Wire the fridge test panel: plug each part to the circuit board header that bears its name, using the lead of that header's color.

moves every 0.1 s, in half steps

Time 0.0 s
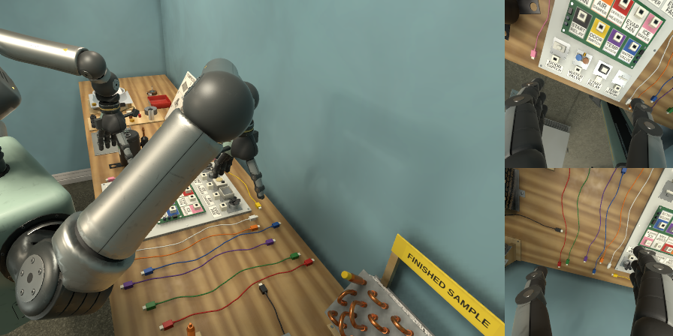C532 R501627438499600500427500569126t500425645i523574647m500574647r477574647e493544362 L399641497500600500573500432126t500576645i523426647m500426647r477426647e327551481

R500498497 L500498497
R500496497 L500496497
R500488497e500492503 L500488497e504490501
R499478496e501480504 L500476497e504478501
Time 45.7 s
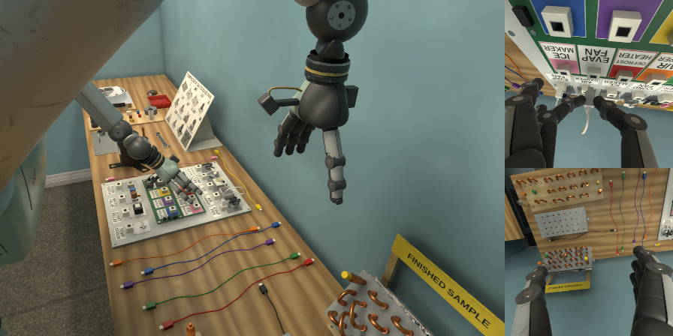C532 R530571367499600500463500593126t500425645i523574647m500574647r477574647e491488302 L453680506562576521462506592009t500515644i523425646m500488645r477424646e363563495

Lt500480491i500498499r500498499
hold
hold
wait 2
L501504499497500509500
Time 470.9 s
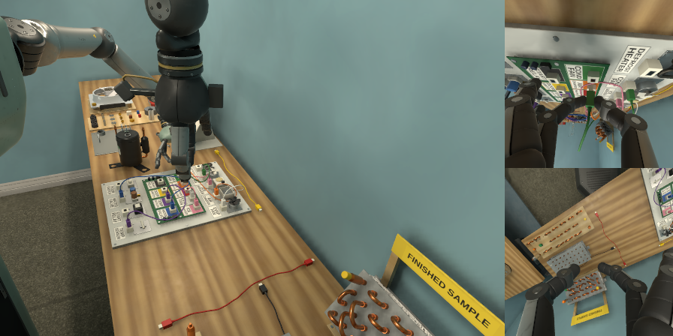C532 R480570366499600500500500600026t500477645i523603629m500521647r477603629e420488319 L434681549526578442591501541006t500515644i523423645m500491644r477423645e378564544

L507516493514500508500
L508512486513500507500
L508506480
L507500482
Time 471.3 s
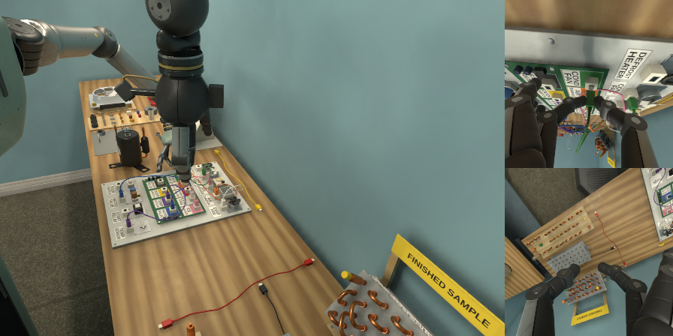C532 R480570366499600500500500600026t500477645i523603629m500521647r477603629e420488319 L436684547522583449591502541006t500515644i523423645m500491644r477423645e380564544

L504498487
L500500494
L497502497
L499504499
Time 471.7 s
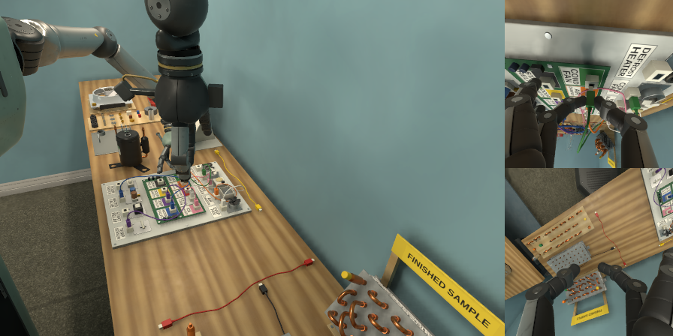C532 R480570366499600500499500600026t500477645i523603629m500521647r477603629e420488319 L437684546522583449591501541006t500515644i523423645m500491644r477423645e380564544

L499506499
L497506497
L497506497499500499500
L497508500496500499500t500477488m500532479
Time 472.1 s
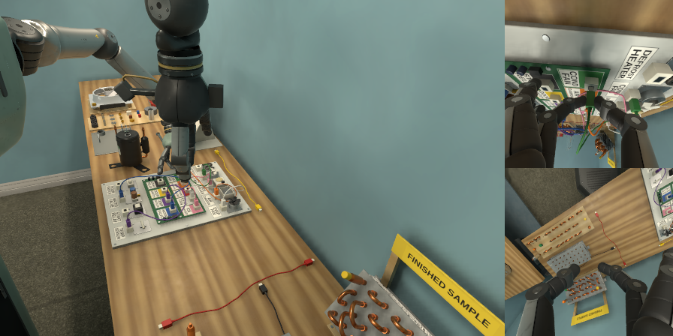C532 R480570366499600500500500600026t500477645i523603629m500521647r477603629e420488319 L437686546522583449591501541006t500515644i523423645m500491644r477423645e381565544

L499512501492500500500t500473485m500537473
L497514500487500502500t500470482m500541468
L499512499t500466478m500545461
L497510497t500463475m500548455
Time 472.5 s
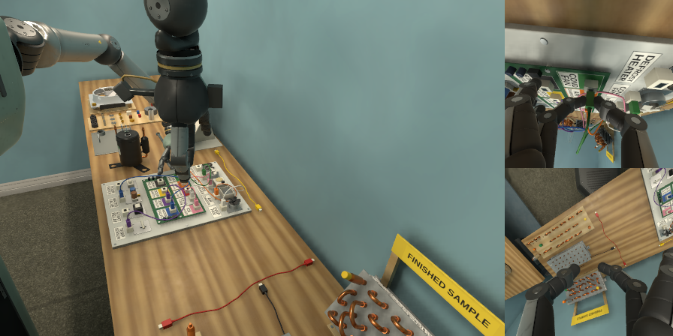C532 R480570366499600500499500600026t500477645i523603629m500521647r477603629e420488319 L437687547522579443591504541005t500514643i523423645m500491643r477423645e384569542

Lt500462473m500549452
hold
hold
L496512496501500499500
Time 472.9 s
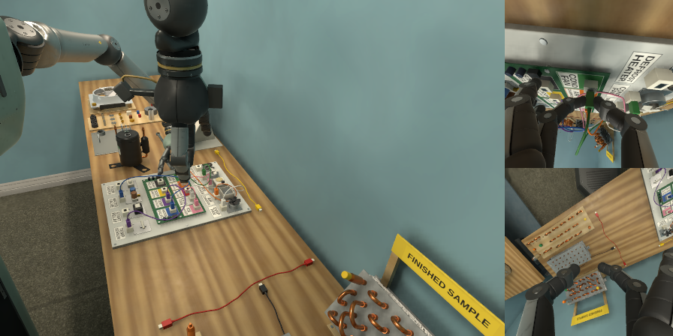C532 R480570366499600500500500600026t500477645i523603629m500521647r477603629e420488319 L437687547522579443591504541005t500514643i523423645m500491643r477423645e384569542

L494516494500500497500
L494518494500500497500
L496516496
hold
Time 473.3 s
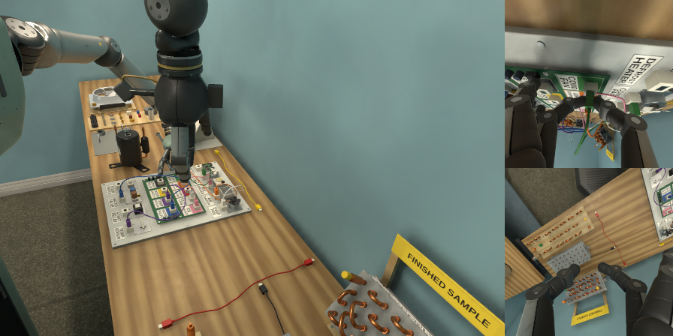C532 R480570366499600500500500600026t500477645i523603629m500521647r477603629e420488319 L437688547524578442591503541005t500513642i523422645m500491643r477423645e384571542

hold
hold
hold
hold
L496506496
